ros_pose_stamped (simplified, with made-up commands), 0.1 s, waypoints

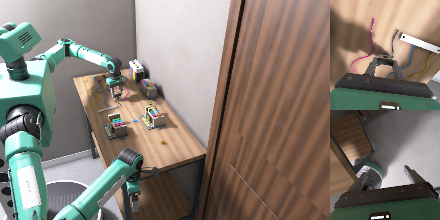R 440 -405 32, 0 0 -100, 0 -100 0, 110. L 474 386 41, 1 1 -100, -93 -37 -1, 45. Base. Camera 353 -1123 961, 23 79 -57, 97 -26 3
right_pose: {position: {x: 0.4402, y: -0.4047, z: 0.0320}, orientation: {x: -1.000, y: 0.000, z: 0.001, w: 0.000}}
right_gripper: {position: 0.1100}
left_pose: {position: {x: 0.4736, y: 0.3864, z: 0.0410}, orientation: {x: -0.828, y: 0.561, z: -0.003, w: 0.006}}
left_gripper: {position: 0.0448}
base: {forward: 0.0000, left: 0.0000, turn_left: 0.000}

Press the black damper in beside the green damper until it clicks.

right_pose: {position: {x: 0.4405, y: -0.4047, z: 0.0320}, orientation: {x: -1.000, y: 0.000, z: 0.001, w: 0.000}}
left_pose: {position: {x: 0.4734, y: 0.3860, z: 0.0404}, orientation: {x: -0.828, y: 0.561, z: 0.002, w: 0.004}}
left_gripper: {position: 0.0350}
base: {forward: 0.0001, left: -0.0006, turn_left: 0.000}
